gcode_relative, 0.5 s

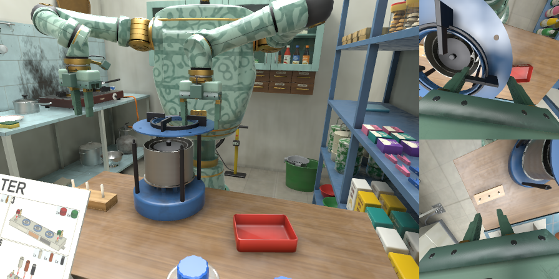R 363 -305 299, -1 -2 -100, 25 97 -2, 34. L 345 42 276, 4 1 -100, 13 99 1, 85. Base. Camera 1066 169 463, -94 -13 -30, -14 99 2

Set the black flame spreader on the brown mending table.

T1 G91 G1 X-15.3 Y115.3 Z-23.6 A0.3 B0.0 C0.0 S34.0
T2 G91 G1 X6.6 Y112.5 Z-3.1 A-0.6 B0.0 C5.1 S79.0
